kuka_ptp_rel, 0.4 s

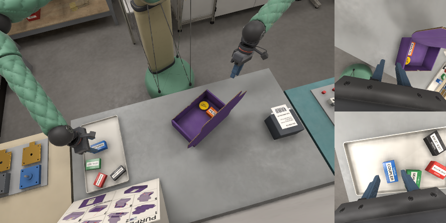R joints 45 86 -70 90 98 -62 -81, 597 -755 934, 3 18 -98, 98 -19 0, 58. L joints 71 39 -90 113 65 -62 88, 703 11 1010, 20 -34 -92, 15 -92 37, 30. Torso joints 853. Base. Camera 1020 -512 1802, -39 16 -91, 53 84 -8

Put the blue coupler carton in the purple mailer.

R: PTP_REL {A1 2.70, A2 -2.05, A3 -6.56, A4 -2.15, A5 -0.34, A6 4.01, A7 -0.05}
